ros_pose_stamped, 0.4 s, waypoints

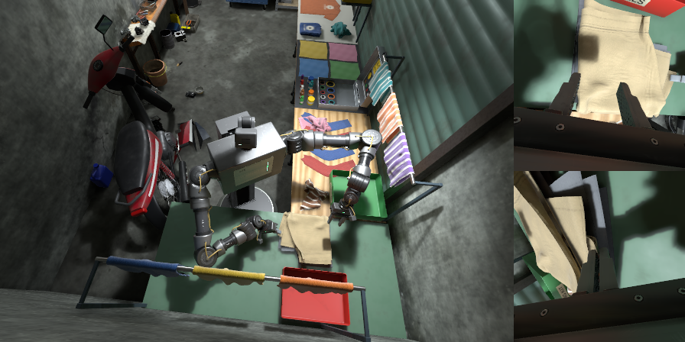R 399 44 847, 35 62 -71, -35 -61 -71, 3. L 508 310 1006, 27 -36 -89, -56 -81 16, 50. Base. Camera 673 -253 2278, -43 22 -88, 42 91 2
right_pose: {position: {x: 0.3991, y: 0.0438, z: 0.8466}, orientation: {x: -0.892, y: 0.239, z: -0.097, w: 0.371}}
right_gripper: {position: 0.0029}
left_pose: {position: {x: 0.5077, y: 0.3098, z: 1.0063}, orientation: {x: 0.934, y: -0.272, z: 0.187, w: 0.138}}
left_gripper: {position: 0.0504}
base: {forward: 0.0000, left: 0.0000, turn_left: 0.000}

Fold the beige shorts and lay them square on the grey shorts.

right_pose: {position: {x: 0.4104, y: 0.0352, z: 0.8455}, orientation: {x: -0.893, y: 0.239, z: -0.097, w: 0.369}}
right_gripper: {position: 0.0027}
left_pose: {position: {x: 0.5078, y: 0.3097, z: 1.0064}, orientation: {x: 0.934, y: -0.272, z: 0.187, w: 0.138}}
base: {forward: 0.0000, left: 0.0000, turn_left: 0.001}
